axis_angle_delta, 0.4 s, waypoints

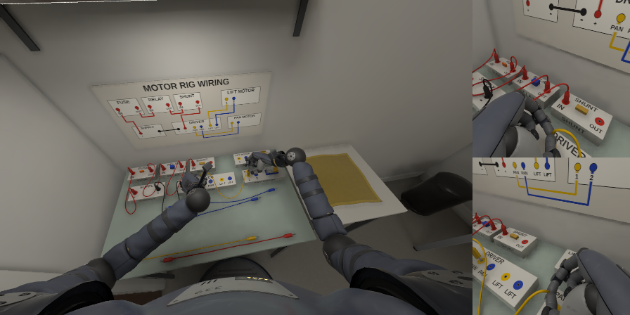R 523 -71 83, -25 58 -78, 92 39 0, 0, tips 18 39 107, 19 51 108, 6 45 62, -10 43 56, -22 42 51. L 495 136 81, 56 -28 -78, -46 -89 0, 0, tips 17 -40 106, 19 -53 108, 7 -45 63, -10 -43 56, -22 -42 50. Base. Camera 125 -3 677, 62 -2 -78, -4 -100 0

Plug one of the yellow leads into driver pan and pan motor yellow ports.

right position: 0.2 -0.1 -0.5; rotation: 0.85 0.52 0.03 1.0; thumb: 0.2 1.7 -1.1; index: 0.3 -1.4 -1.0; middle: 0.0 0.0 0.1; ring: 0.0 0.0 0.0; little: 0.0 0.0 0.0
left position: 0.2 0.3 -0.5; rotation: -0.50 0.86 0.00 1.5; thumb: 0.1 -0.6 -0.3; index: 0.2 0.6 -0.4; middle: 0.0 0.0 0.1; ring: 0.0 0.0 0.0; little: 0.1 0.0 0.0
base: 0.0 0.0 0.0
